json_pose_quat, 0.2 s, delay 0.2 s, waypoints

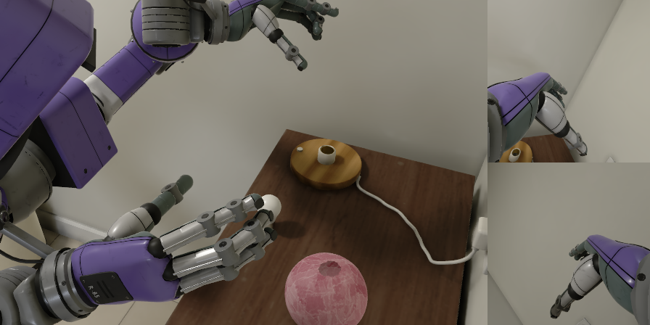R 465 16 401, 39 91 16, 82 -42 39, 96, tips 15 -12 123, 21 106 124, 4 106 125, -13 107 122. L 443 409 380, 92 3 -38, -9 -95 -28, 85, tips 15 12 123, 18 -105 124, 4 -70 116, -13 -74 119. Camera 624 -293 730, -30 71 -64, 92 39 1
{"right": {"position": [0.465, 0.016, 0.401], "rotation": [0.280, -0.460, -0.459, -0.707], "gripper": 0.096, "thumb": [0.015, -0.012, 0.123], "index": [0.021, 0.106, 0.124], "middle": [0.004, 0.106, 0.125], "ring": [-0.013, 0.107, 0.122]}, "left": {"position": [0.443, 0.409, 0.380], "rotation": [0.095, -0.823, 0.117, -0.547], "gripper": 0.085, "thumb": [0.015, 0.012, 0.123], "index": [0.018, -0.105, 0.124], "middle": [0.004, -0.070, 0.116], "ring": [-0.013, -0.074, 0.119]}}

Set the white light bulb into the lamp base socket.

{"left": {"gripper": 0.071, "index": [0.016, -0.106, 0.124], "middle": [0.006, -0.043, 0.077], "ring": [-0.010, -0.040, 0.067]}}
